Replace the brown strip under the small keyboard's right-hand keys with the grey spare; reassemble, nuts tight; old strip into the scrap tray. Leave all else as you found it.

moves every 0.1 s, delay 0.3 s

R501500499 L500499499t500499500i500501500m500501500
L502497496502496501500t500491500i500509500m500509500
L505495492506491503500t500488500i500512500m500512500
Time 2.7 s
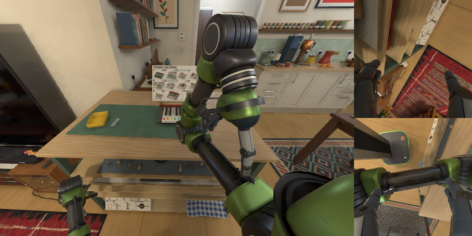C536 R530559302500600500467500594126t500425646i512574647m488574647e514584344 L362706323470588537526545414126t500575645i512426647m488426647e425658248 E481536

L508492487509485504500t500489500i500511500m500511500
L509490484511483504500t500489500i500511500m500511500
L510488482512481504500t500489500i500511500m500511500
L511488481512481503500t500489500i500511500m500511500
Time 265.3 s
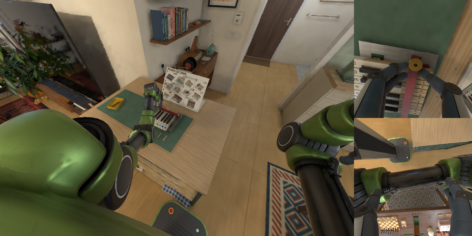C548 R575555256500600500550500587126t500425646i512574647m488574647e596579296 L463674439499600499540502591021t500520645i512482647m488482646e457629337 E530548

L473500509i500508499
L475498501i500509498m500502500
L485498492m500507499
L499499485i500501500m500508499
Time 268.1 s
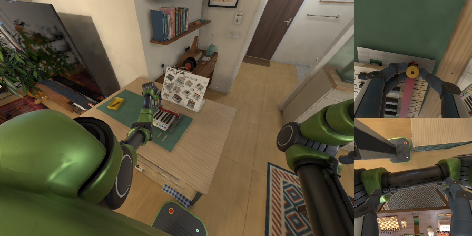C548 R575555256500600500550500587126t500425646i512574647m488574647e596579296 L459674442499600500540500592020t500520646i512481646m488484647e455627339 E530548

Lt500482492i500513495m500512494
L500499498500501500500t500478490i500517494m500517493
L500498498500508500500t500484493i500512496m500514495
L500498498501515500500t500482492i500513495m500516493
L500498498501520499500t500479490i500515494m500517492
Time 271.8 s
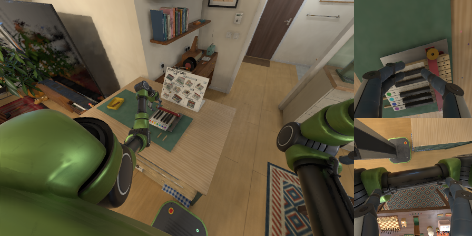C548 R575555256500600500550500587126t500425646i512574647m488574647e596579296 L455668423500600501578500563032t500525646i512476646m488476646e451639327 E530548

L487504432499506500500
L488508436499506500500
L490517446499505500500
L492524459
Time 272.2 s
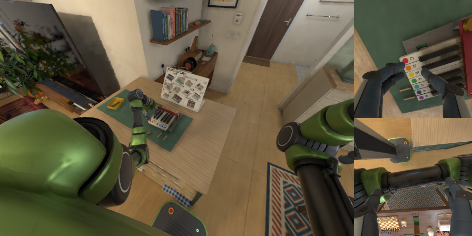C548 R575555256500600500550500587126t500425646i512574647m488574647e596579296 L451668402500600501581500558032t500525646i512476646m488476646e450648314 E530548

L495528474499502500500
L497525486
L499516494
L500508497
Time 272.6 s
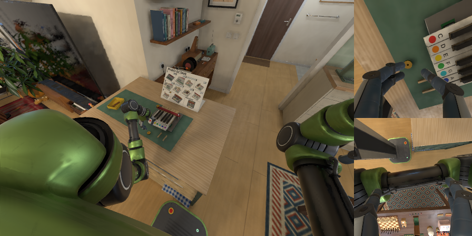C548 R575555256500600500550500587126t500425646i512574647m488574647e596580297 L447673383500600501585500553032t500525646i512476646m488476646e451655298 E530548

hold
hold
hold
L499505500t500499499
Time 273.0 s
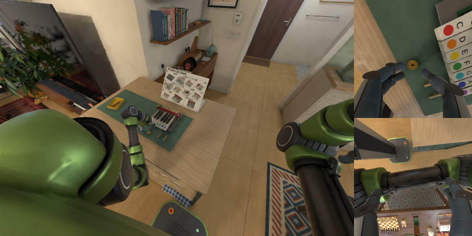C548 R575555256500600500550500587126t500425646i512574647m488574647e596580297 L446680380500600500585500552032t500525646i512476646m488476646e452657293 E530548

L499511501t500495499i500502500m500503500
L499515501t500499500m500502500
L500515500500500500500t500495499i500503499m500504499
L500512499t500501500i500501500m500500501
L500509498m500499500
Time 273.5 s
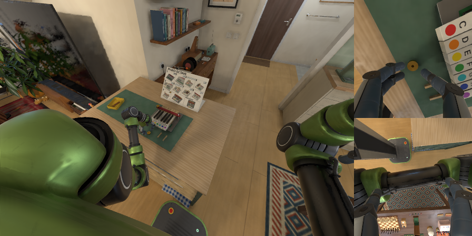C548 R575555256500600500550500587126t500425646i512574647m488574647e596580297 L446682380500600500585500552029t500523645i512477646m488477646e452657292 E530548

L500505499i500499501
hold
L500500499
hold
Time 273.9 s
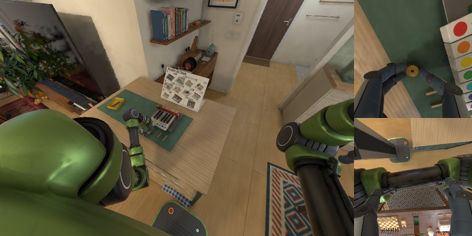C548 R575555256500600500550500587126t500425646i512574647m488574647e596580297 L446686380500600500585500552027t500522645i512478646m488478647e452657291 E530548

hold
Lt500496500i500505500m500504500
hold
Li500505500m500504500
Lt500496500i500505500m500504500
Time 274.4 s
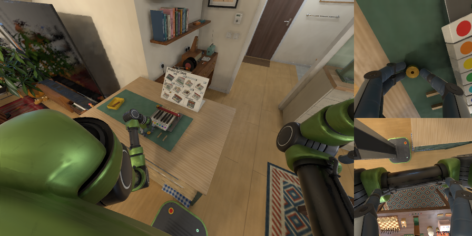C548 R575555256500600500550500587126t500425646i512574647m488574647e596580297 L446687380500600500585500552029t500523645i512477647m488477646e452657291 E530548

Lt500496500i500505500m500504500
Lt500501500i500501499m500504500
Lt500499500i500502499m500501500
Lt500494498i500505498m500503499
Lt500489496i500508498m500506498
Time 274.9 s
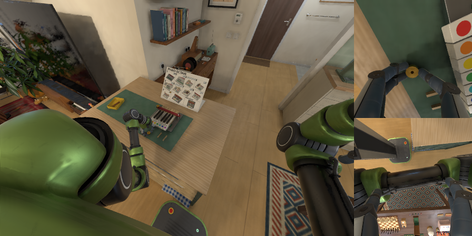C548 R575555256500600500550500587126t500425646i512574647m488574647e596580297 L446687380500600500585500552019t500519645i512483647m488482647e452657291 E530548

hold
L500498499
L500496499t500492498
L500494499i500508497m500507497
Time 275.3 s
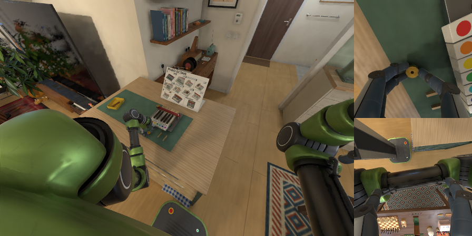C548 R575555256500600500550500587126t500425646i512574647m488574647e596580297 L446687380500600500585500552017t500517645i512483647m488483647e452657291 E530548

L500491499
L500488499
L500483499
L502477500
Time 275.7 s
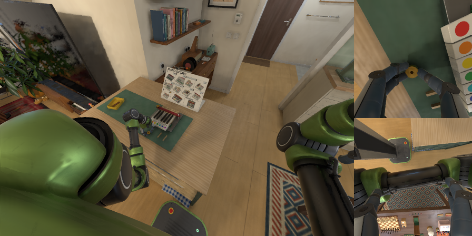C548 R575555256500600500550500587126t500425646i512574647m488574647e596580297 L446686380500600500585500552017t500517645i512484647m488483646e452657292 E530548

L504471501
L511467506500499500500
L520466511499497500500
L532470519499496500500
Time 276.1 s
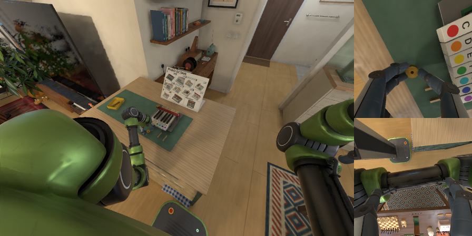C548 R575555256500600500550500587126t500425646i512574647m488574647e596580297 L446680381500600500585500552017t500517645i512484647m488484646e452656294 E530548

L543479526500495500500
L551488531500494500500
L554494534501493500500
L555497534501493500500t500490496i500508497
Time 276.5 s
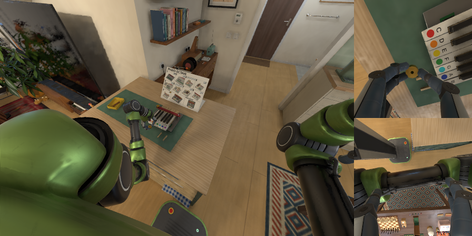C548 R575555256500600500550500587126t500425646i512574647m488574647e596580297 L452670384500600500584501555016t500517645i512484647m488484646e452654300 E530548

L555498534501493499500t500489496i500509497m500508498
L555499534501493499500t500488495i500510497m500509497
L553499533501493500500
L549499530501493500500
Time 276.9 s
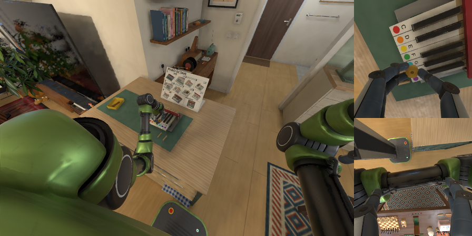C548 R575555256500600500550500587126t500425646i512574647m488574647e596580296 L470668396499600499579501561016t500517645i512484646m488484646e458651309 E530548

L544500527501494500500i500511496
L538501523501495500500
L531502519501496500500
L524503514501497499500
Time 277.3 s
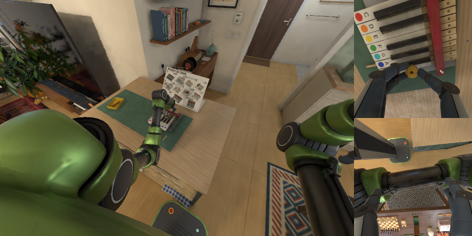C548 R575555256500600500550500587126t500425646i512574647m488574647e596579296 L489668408499600499574501567016t500516645i512484647m488483646e465646318 E530548

L517504510501498499500
L510504506t500491497i500509497m500508497
L505502502501499500500t500493498i500508498m500506498
hold
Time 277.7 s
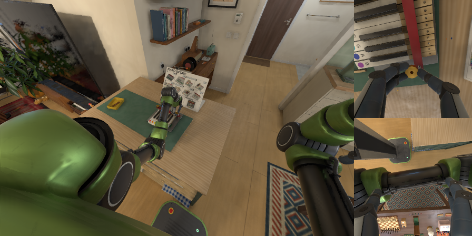C548 R575555256500600500550500587126t500425646i512574647m488574647e596579296 L500669416499600499570501571016t500516645i512484647m488483646e470641323 E530548

hold
L500499499
hold
L500500500
